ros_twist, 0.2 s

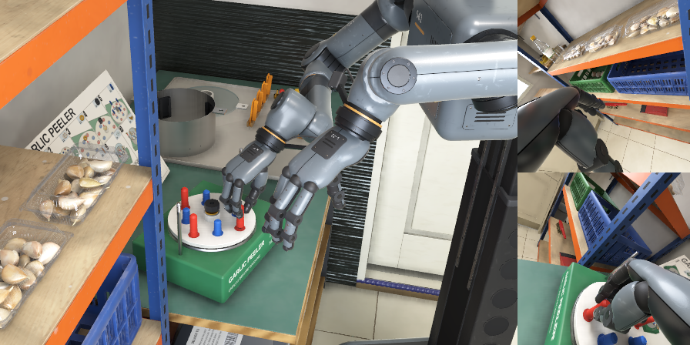R 485 71 139, 11 3 -99, 84 53 11, 5, tips 17 37 123, 25 59 125, 6 58 125, -14 43 56. L 427 431 385, 0 -1 -100, -87 -50 1, 96, tips 17 13 122, 29 -106 123, 6 -107 125, -18 -107 121. Base. Camera 593 1201 958, -10 -83 -54, -99 10 3

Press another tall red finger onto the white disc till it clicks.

right_twist: {linear: {x: 0.003, y: 0.007, z: -0.005}, angular: {x: 0.00, y: 0.00, z: 0.00}}
right_gripper: {position: 0.000}
right_thumb: {thumb_x: 0.000, thumb_y: 0.000, thumb_z: 0.000}
right_index: {index_x: 0.000, index_y: 0.000, index_z: 0.000}
right_middle: {middle_x: 0.000, middle_y: 0.000, middle_z: 0.000}
right_ring: {ring_x: 0.000, ring_y: 0.000, ring_z: 0.000}
left_twist: {linear: {x: 0.000, y: 0.000, z: 0.000}, angular: {x: 0.00, y: 0.00, z: 0.00}}
left_gripper: {position: 0.096}
left_thumb: {thumb_x: 0.000, thumb_y: 0.000, thumb_z: 0.000}
left_index: {index_x: 0.000, index_y: 0.000, index_z: 0.000}
left_middle: {middle_x: 0.000, middle_y: 0.000, middle_z: 0.000}
left_ring: {ring_x: 0.000, ring_y: 0.000, ring_z: 0.000}
cmd_vel: {linear: {x: 0.000, y: 0.000}, angular: {z: 0.00}}
